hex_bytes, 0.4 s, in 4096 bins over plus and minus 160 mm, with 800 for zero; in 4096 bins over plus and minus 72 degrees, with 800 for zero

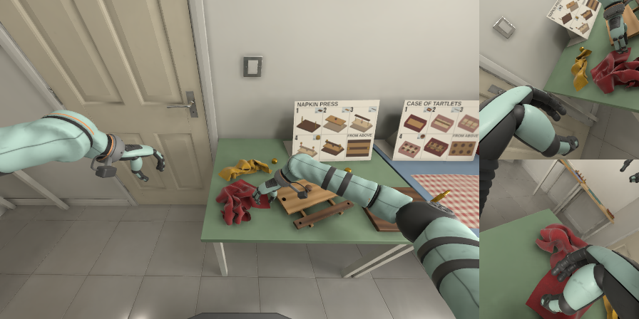R 95 531 351, 0 100 0, -100 0 -1, 30, tips 12 18 104, 20 61 106, 5 61 106. L -249 335 316, 0 100 0, -49 0 -87, 34, tips 13 -16 104, 20 -62 105, 5 -63 105. Base. Head 0 34. Camera 570, 0 67 74, 100 0 0

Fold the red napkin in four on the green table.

7ED8099268017FB81CA0980080080080080080080080080080080080080080080093D800800800800800800800800800800800800800800
